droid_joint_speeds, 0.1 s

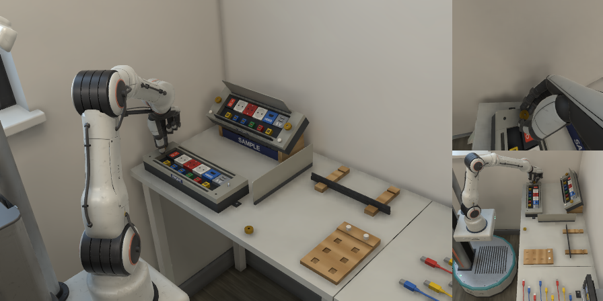R joints -37 14 107 19 28 -45, 523 424 76, 1 2 -100, 59 81 3, 20, tips 22 42 176, 34 83 179, 9 83 178, -14 58 93, -30 55 84. Torso joints 385. Base. Camera -303 -835 929, 57 64 -52, 71 -70 -8

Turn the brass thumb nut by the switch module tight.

[0.00, 0.00, 0.00, 0.00, 0.00, 0.00, 1.00, 0.009, 0.139, -0.060, -0.012, -0.073, -0.032, -0.010, -0.071, -0.041, 0.000, 0.000, -0.020, 0.000, 0.000, -0.020, 0.000, 0.000, 0.000, 0.00]
